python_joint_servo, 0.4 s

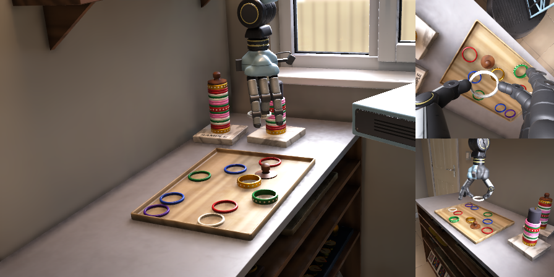R joints -39 20 -12 127 8 33 -129, 495 239 199, 0 1 -100, -87 50 0, 53, tips 0 -39 162, 30 95 176, 0 37 165, -30 95 176. Torso joints 524. Camera -699 1263 671, 78 -54 -33, -59 -80 -8
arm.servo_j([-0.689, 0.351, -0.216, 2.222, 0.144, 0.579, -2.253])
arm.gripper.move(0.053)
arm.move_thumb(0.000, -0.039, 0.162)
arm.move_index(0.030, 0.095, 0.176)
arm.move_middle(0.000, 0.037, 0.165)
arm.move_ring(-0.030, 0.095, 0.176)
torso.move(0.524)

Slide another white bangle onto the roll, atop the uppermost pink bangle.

arm.servo_j([-0.533, 0.359, -0.255, 2.142, 0.144, 0.654, -2.409])
arm.gripper.move(0.038)
arm.move_thumb(0.000, -0.030, 0.159)
arm.move_middle(0.000, 0.023, 0.160)
torso.move(0.523)
